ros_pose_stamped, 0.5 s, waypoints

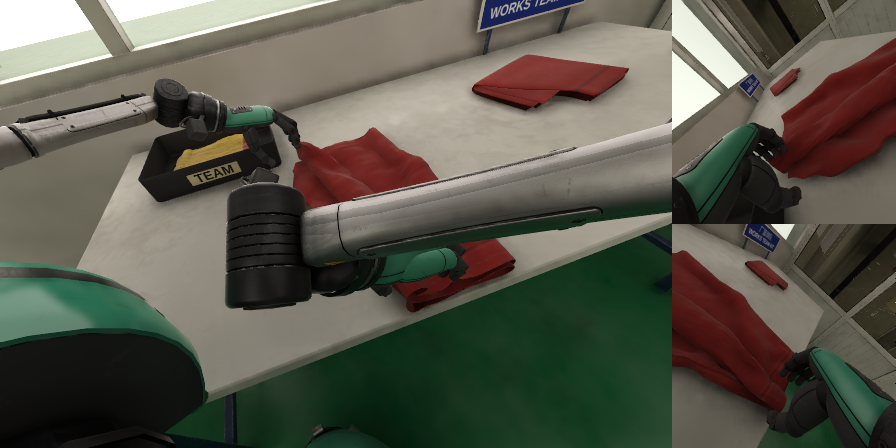R 377 108 865, 15 -6 -99, 88 -45 16, 52, tips 15 13 124, 21 80 125, 4 80 125, -12 81 122, -28 83 109. L 553 467 863, 25 -16 -95, -82 49 -30, 53, tips 15 -13 125, 21 -81 125, 4 -81 125, -12 -81 121, -27 -82 109. Base. Head 33 33. Camera 197 49 1161, 52 46 -72, 52 -84 -15
right_pose: {position: {x: 0.3772, y: 0.1079, z: 0.8645}, orientation: {x: 0.851, y: 0.519, z: 0.046, w: 0.065}}
right_gripper: {position: 0.0522}
right_thumb: {thumb_x: 0.0150, thumb_y: 0.0131, thumb_z: 0.1242}
right_index: {index_x: 0.0207, index_y: 0.0802, index_z: 0.1252}
right_middle: {middle_x: 0.0037, middle_y: 0.0804, middle_z: 0.1250}
right_ring: {ring_x: -0.0124, ring_y: 0.0807, ring_z: 0.1217}
right_little: {little_x: -0.0279, little_y: 0.0827, little_z: 0.1093}
left_pose: {position: {x: 0.5525, y: 0.4673, z: 0.8633}, orientation: {x: -0.489, y: 0.859, z: -0.132, w: 0.072}}
left_gripper: {position: 0.0526}
left_thumb: {thumb_x: 0.0148, thumb_y: -0.0131, thumb_z: 0.1247}
left_index: {index_x: 0.0208, index_y: -0.0808, index_z: 0.1252}
left_middle: {middle_x: 0.0038, middle_y: -0.0807, middle_z: 0.1253}
left_ring: {ring_x: -0.0124, ring_y: -0.0807, ring_z: 0.1212}
left_little: {little_x: -0.0275, little_y: -0.0825, little_z: 0.1090}
base: {forward: 0.0000, left: 0.0000, turn_left: 0.000}
head: {pan: 0.575, tilt: 0.575}

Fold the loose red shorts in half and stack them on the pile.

right_pose: {position: {x: 0.3784, y: 0.0955, z: 0.9155}, orientation: {x: 0.815, y: 0.579, z: 0.017, w: 0.002}}
right_gripper: {position: 0.0523}
right_thumb: {thumb_x: 0.0148, thumb_y: 0.0135, thumb_z: 0.1242}
right_index: {index_x: 0.0207, index_y: 0.0800, index_z: 0.1252}
right_middle: {middle_x: 0.0036, middle_y: 0.0813, middle_z: 0.1249}
right_ring: {ring_x: -0.0123, ring_y: 0.0809, ring_z: 0.1217}
right_little: {little_x: -0.0280, little_y: 0.0829, little_z: 0.1092}
left_pose: {position: {x: 0.5318, y: 0.4522, z: 0.9091}, orientation: {x: -0.478, y: 0.877, z: -0.052, w: 0.023}}
left_gripper: {position: 0.0529}
left_thumb: {thumb_x: 0.0145, thumb_y: -0.0129, thumb_z: 0.1246}
left_index: {index_x: 0.0213, index_y: -0.0806, index_z: 0.1254}
left_middle: {middle_x: 0.0037, middle_y: -0.0801, middle_z: 0.1251}
left_ring: {ring_x: -0.0124, ring_y: -0.0808, ring_z: 0.1212}
left_little: {little_x: -0.0274, little_y: -0.0826, little_z: 0.1090}
base: {forward: 0.0000, left: 0.0001, turn_left: 0.000}
head: {pan: 0.573, tilt: 0.574}
